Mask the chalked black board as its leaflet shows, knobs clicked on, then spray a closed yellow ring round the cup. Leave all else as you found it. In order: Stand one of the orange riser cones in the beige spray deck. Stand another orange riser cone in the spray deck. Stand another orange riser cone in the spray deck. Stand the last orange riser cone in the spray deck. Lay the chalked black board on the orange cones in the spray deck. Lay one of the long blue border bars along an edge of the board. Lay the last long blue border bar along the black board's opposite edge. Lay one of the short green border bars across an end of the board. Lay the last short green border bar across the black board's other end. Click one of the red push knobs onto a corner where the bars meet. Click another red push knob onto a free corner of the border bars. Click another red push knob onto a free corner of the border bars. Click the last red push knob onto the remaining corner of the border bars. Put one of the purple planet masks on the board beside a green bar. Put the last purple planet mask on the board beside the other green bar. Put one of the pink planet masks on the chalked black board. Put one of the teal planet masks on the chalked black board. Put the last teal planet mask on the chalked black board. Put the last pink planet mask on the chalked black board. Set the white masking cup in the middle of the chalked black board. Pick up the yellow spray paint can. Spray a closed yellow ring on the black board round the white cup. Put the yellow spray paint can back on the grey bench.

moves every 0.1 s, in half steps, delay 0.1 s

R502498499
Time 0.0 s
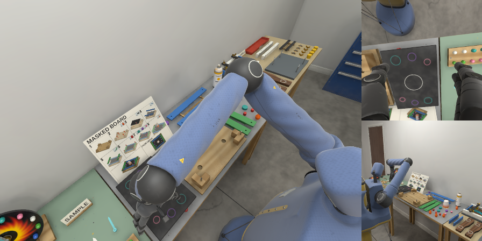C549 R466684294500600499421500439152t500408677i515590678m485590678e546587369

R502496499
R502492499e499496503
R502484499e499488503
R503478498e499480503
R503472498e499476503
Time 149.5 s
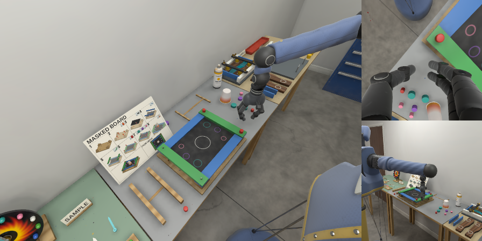C549 R587691421500600499400500505030t500473677i515525678m485526678e688578437

R531498547500464500500
R531498547502464499500
R530496545502462499500
R530496545502462499500
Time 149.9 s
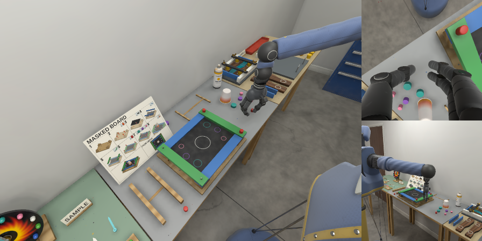C549 R593691432500600499403500477030t500473677i515525678m485526678e695577433

R531498547502462499500
R533502550500464500500
R534508552500464500500
R538520559502464499500
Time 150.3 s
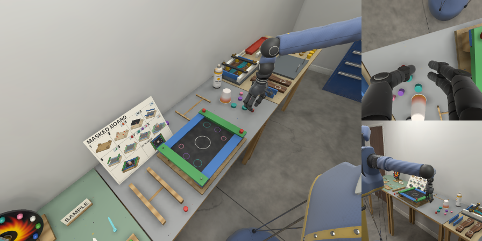C549 R600691443500600499413500450030t500473677i515525678m485526678e701577430

R541532564502466499500
R539542561502474499500
R534548552503482501500
R523542538
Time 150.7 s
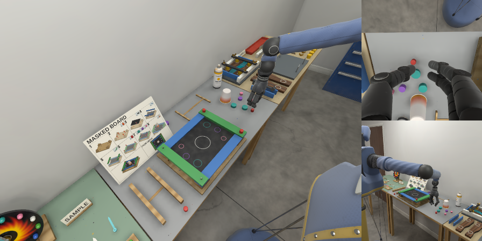C549 R607697455501600499427500432030t500473677i515525678m485526678e704577428

R515530521
R507514508
hold
R500496496500498500500
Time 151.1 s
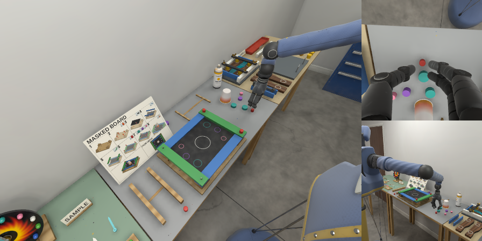C549 R612706464500600500431500428030t500473677i515525678m485526678e703577428

hold
R501496497500500500500
R501500497
R501514497
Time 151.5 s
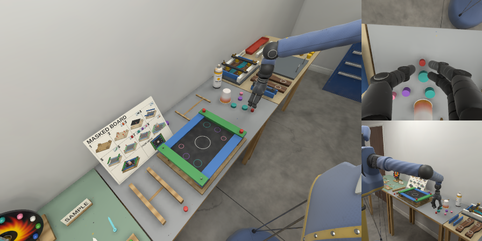C549 R612706463500600500431500427030t500473677i515525678m485526678e703577428

R501528497
R502542499501502502500
R500548500
R501542497
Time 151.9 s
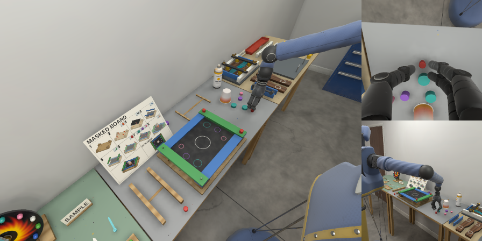C549 R612712464500600500431500428030t500473677i515525678m485526678e701578430

R501530497
R502514496
hold
hold
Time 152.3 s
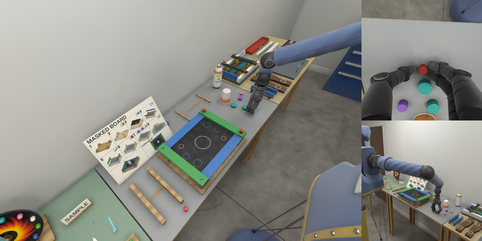C549 R612720464500600500430500428030t500473677i515525678m485526678e699579431

R499496498500500500500
R499496498t500504500i500496500m500495500
Rt500505500i500495500m500494500
Rt500505500i500495500
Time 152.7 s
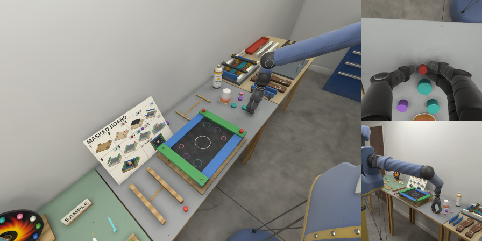C549 R612720464500600500430500428028t500474677i515525678m485525678e699579431

Rt500505500i500495500m500494500
Rt500505500i500495500m500494500
Rt500505500i500495500m500494500
Rt500505500i500495500m500494500
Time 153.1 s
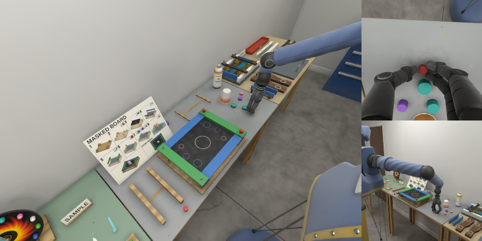C549 R612720464500600500430500428015t500481677i515518678m485518678e699579431

Rt500500499i500495500m500499500
Rt500499500i500498500m500500499
Rt500507497i500497498m500494497
Rt500513496i500494497m500491497
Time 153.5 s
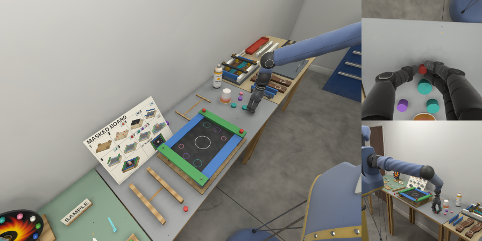C549 R612720464500600500430500428011t500481677i515515679m485516679e699579431

Rm500491497
R501494497t500510496m500491497
R500476496i500493498
R495456491
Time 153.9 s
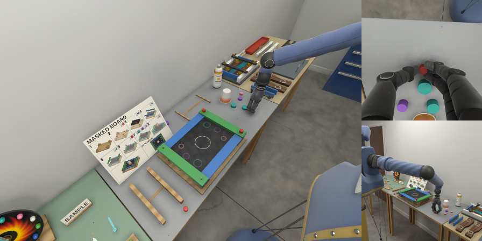C549 R612720464500600500430500428008t500484676i515514678m485515678e699579431

R484438477
R473428460t500510496i500493497m500490496
R463422450t500511495i500492496m500489496
R456418443t500512495i500490496m500488496
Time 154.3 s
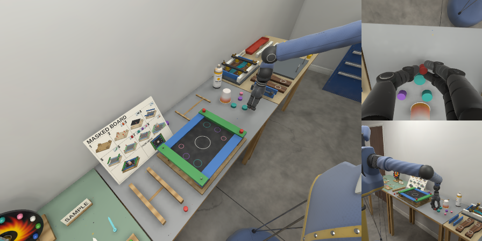C549 R609708459500600500430500428008t500484676i515514678m485515678e702578429

R450424437t500513494
R447430432t500513495
R443442425m500488495
R440456420
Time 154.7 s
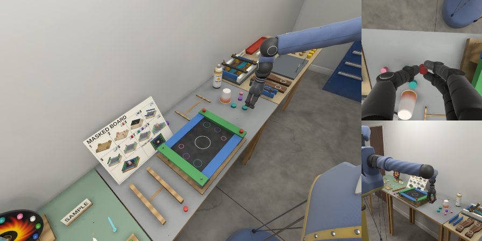C549 R599692446500600501430500428008t500484676i515514678m485515679e700577430

R435472415
R433484412e435506532
R433494412e429504533
R433496412t500509497i500494498m500491497
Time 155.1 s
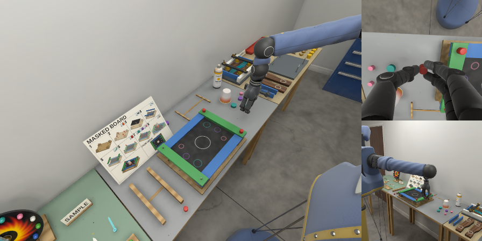C549 R587686431500600501430500428008t500484676i515514678m485515678e688578437

R432498410
R434496409
R434498409e403492528
R435498411e390468527
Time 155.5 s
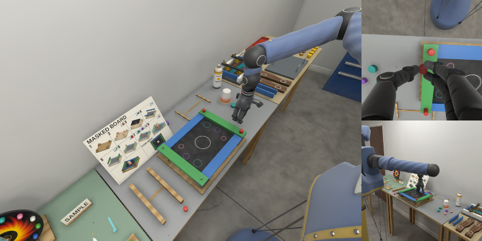C549 R570685410500600500430501428008t500484677i515514678m485515679e667581444

R433496412t500510496i500493497e381454523
R433496412500500500500
R433494412t500511495i500492497m500490496
R436498413t500509496i500494497m500491496
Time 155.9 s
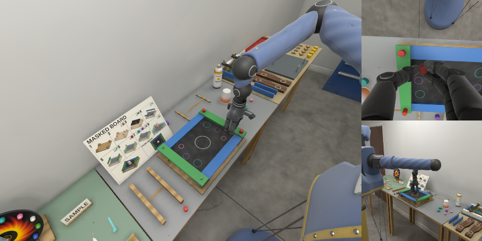C549 R555685391501600501430501428008t500484677i515514678m485515679e639574449

R436498413m500491497
R435498411
R434496409i500494498
R434496409
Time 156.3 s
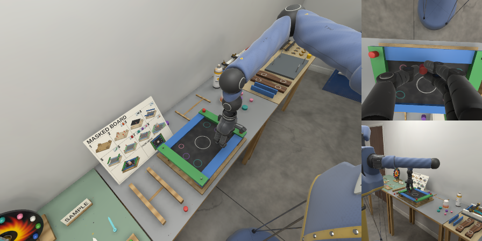C549 R541685373501600501430501428008t500484676i515514677m485515679e609576448

R434498409
R436498413
R436498413
R438498416
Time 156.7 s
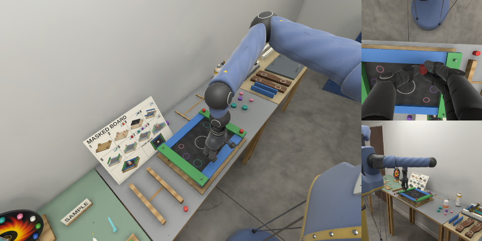C549 R526685354501600501430501428008t500484676i515514678m485515679e580579440

R444504422
R452512433
R466518451
R479522469
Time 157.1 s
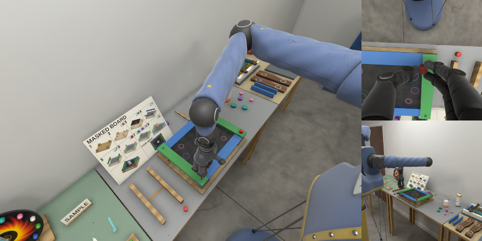C549 R514687338501600501430501428008t500484676i515514678m485515679e559582430

R491516485
R499504494
hold
hold
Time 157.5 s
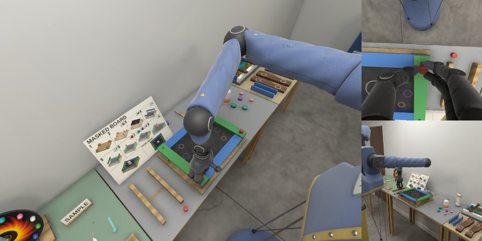C549 R511691334501600500430501428008t500484676i515514678m485515679e554585427

Re469340479
Re461326474
Rt500510496i500492497m500489496
Rt500512495i500491497m500488495
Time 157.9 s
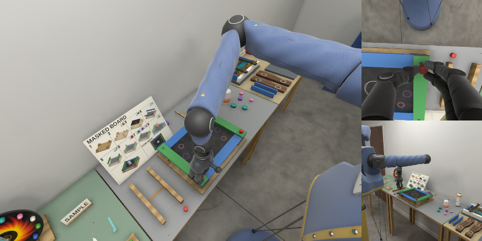C549 R511691333501600500431501428008t500484676i515514678m485515679e549569424

Rt500511496i500492497m500489496
Rt500509497i500494498m500491497
hold
hold
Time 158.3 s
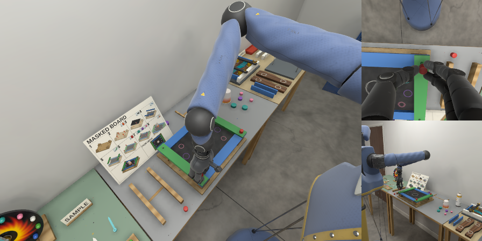C549 R511690334501600500430501428008t500484676i515514678m485515679e549563423

R500498496m500491496
R501498497
hold
hold
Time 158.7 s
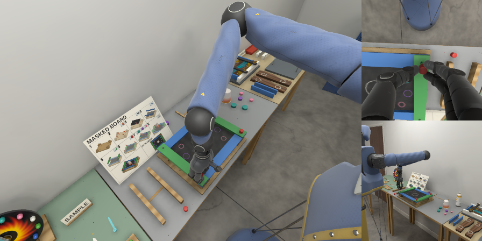C549 R511690334501600500430501428008t500484677i515514678m485515678e549563423

R503510498501500502500
R506522499499500503500
R505526497499500503500
R503522498
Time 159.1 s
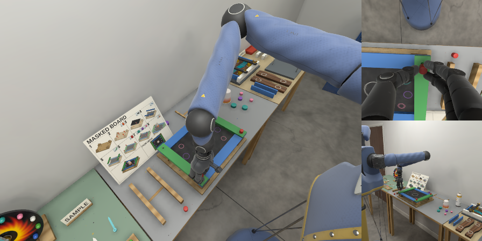C549 R511693334500600500430500428008t500484677i515514678m485515678e550565424

R502518496
R501514497
hold
hold
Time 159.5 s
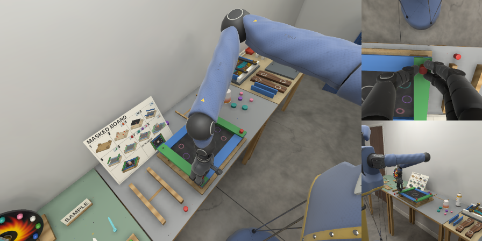C549 R512697334499600500430499428008t500484677i515514678m485515678e549569424

hold
R501504497t500515494i500489496m500486495
R501512497t500523489i500483493m500480492
R501514497m500480491
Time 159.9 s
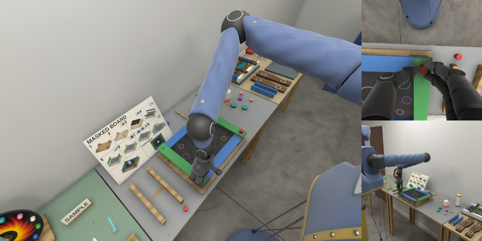C549 R512699334499600500430499428007t500484676i515514677m485514678e549570424

R501520497t500526487i500481492m500478490
R501526497t500529484i500479490m500476489
R501528497t500532482i500476489m500474488
R502528499
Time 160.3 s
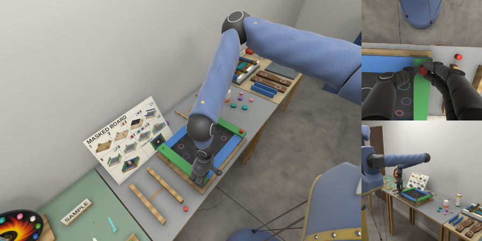C549 R512699334499600500430499428006t500485675i515512676m485514677e550571424

Rt500531483
hold
hold
R501518497e496508498
R501508497
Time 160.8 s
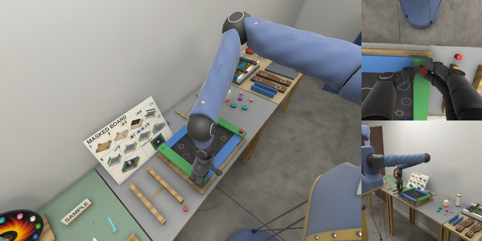C549 R512699334498600500430499428005t500485675i515512676m485514677e550571424

R501500497
R501494497
R501492497
hold
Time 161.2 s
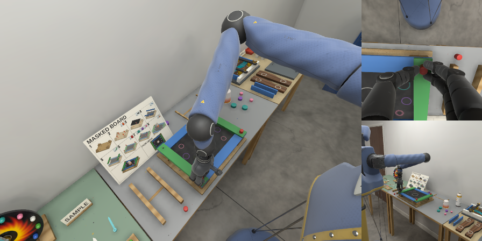C549 R512699334499600500430499428005t500485675i515513677m485514678e550570424

hold
Rt500528485i500480490m500477489
R501494497t500513494i500493496m500490495
Rt500495500i500507500m500506499
Rt500488501i500512501m500511500
Rt500487501i500513501m500512500
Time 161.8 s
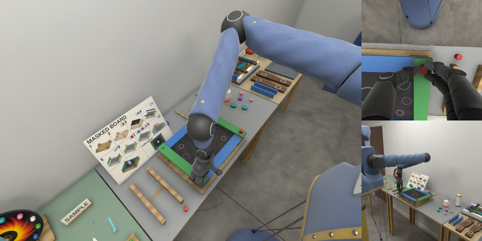C549 R512699334499600500430499428011t500483675i515516677m485517677e550570424

Rt500491501i500510501m500509501
Rt500497500i500503500m500503500
hold
R501490497t500501500m500499500
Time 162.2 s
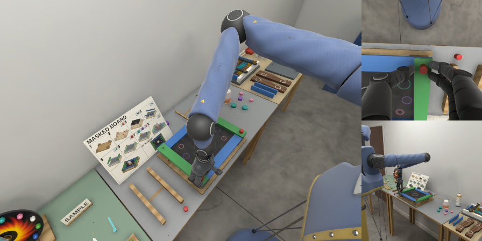C549 R512698334499600500430499428032t500472676i515527678m485526678e549569424

R501476497i500499500
R499460494
R496450489
R482452471e481464484
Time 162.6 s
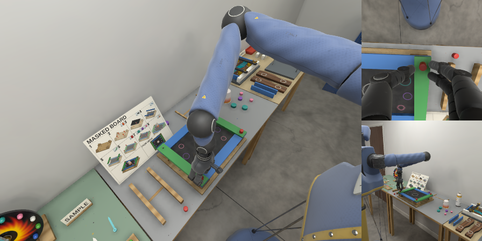C549 R511692334499600500430499428030t500473676i515526678m485526678e550566424

R465464449e455472464
R449480431e434488449
R441498419501500497500e422508437
R444522419e425528433
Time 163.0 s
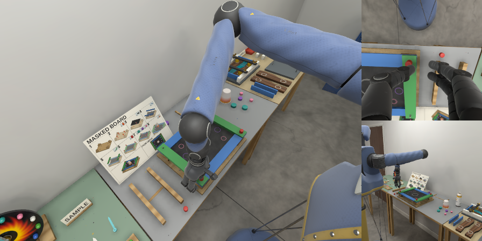C549 R503686323500600500430500428030t500473676i515526678m485526678e540560416

R454550432e439546441
R466560448
R477564462
R484558474
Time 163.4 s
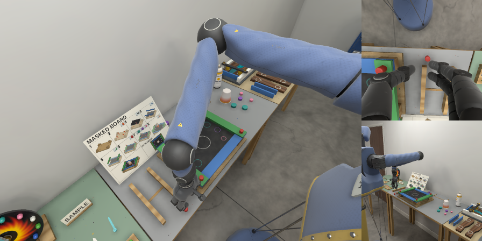C549 R494695310501600500430501428030t500473676i515526678m485526678e525568402

R491544482
R494526487
R499510494
hold
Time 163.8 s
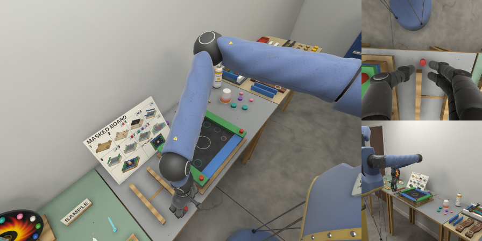C549 R491706306501600500430500428030t500473676i515526678m485526678e521577398

hold
R501498497
R501508497
R501522497500502500500
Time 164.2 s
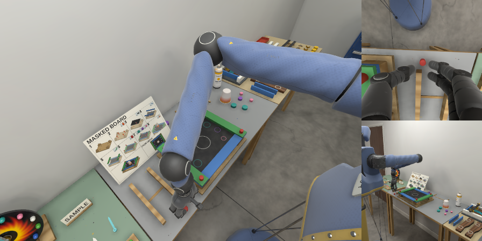C549 R491706306500600500430500428030t500473676i515526678m485526678e522577398

R501538497
R501550497e501534497
R501548497
R501538497
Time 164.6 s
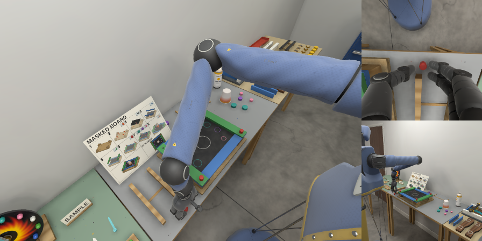C549 R491715306501600500430500429030t500473676i515526678m485526678e521583398

R503526498
hold
hold
hold
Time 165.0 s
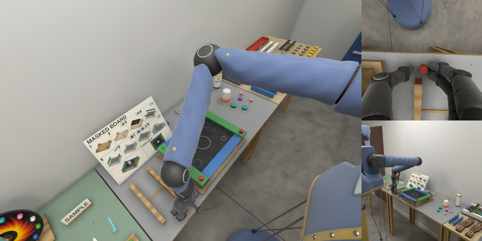C549 R491720307500600500430500429030t500473676i515526678m485526678e521587397

hold
Rt500504500i500496500m500497500
Rt500505500i500495500m500496500
Ri500495500m500496500
Rt500505500i500495500m500496500
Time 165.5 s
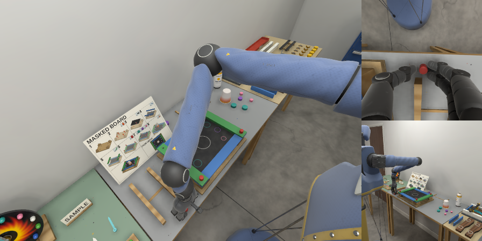C549 R491720307500600500430500429023t500477676i515522678m485523678e521587397

Rt500505500i500495500m500496500
Rt500505500i500495500m500496500
Rt500505500i500495500m500496500
Rt500505500i500495500m500496500
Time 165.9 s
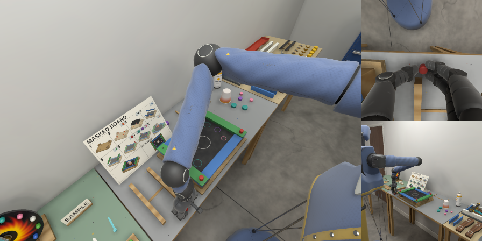C549 R491720307500600500430500429014t500482676i515517678m485519678e521587397

Rt500499500i500499500m500496500
Rt500502499i500498499m500499500
Rt500508496i500494497m500495498
Rt500513495i500491497m500493497
